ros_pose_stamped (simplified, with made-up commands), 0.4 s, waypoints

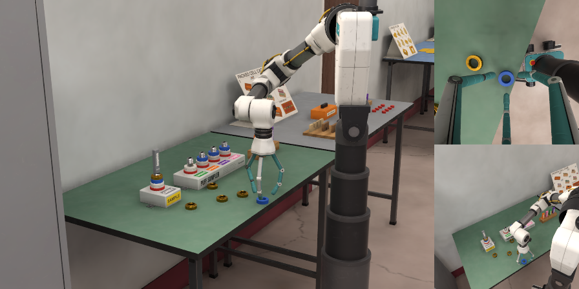R 284 -90 36, 0 -1 -100, -79 62 -1, 60, tips 0 -36 199, 32 18 199, -32 18 199. Base. Camera 181 1844 795, 13 -95 -29, -99 -13 -2
pose: {position: {x: 0.2842, y: -0.0903, z: 0.0358}, orientation: {x: 0.438, y: -0.899, z: 0.003, w: 0.000}}
gripper: {position: 0.0600}
thumb: {thumb_x: 0.0000, thumb_y: -0.0361, thumb_z: 0.1991}
index: {index_x: 0.0316, index_y: 0.0182, index_z: 0.1993}
middle: {middle_x: -0.0318, middle_y: 0.0181, middle_z: 0.1993}
base: {forward: 0.0000, left: 0.0000, turn_left: 0.000}

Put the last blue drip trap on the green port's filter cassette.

pose: {position: {x: 0.2850, y: -0.0904, z: 0.0175}, orientation: {x: 0.438, y: -0.899, z: 0.002, w: 0.000}}
gripper: {position: 0.0522}
thumb: {thumb_x: 0.0000, thumb_y: -0.0321, thumb_z: 0.1990}
index: {index_x: 0.0276, index_y: 0.0162, index_z: 0.1993}
middle: {middle_x: -0.0279, middle_y: 0.0161, middle_z: 0.1993}
base: {forward: 0.0001, left: -0.0001, turn_left: 0.000}
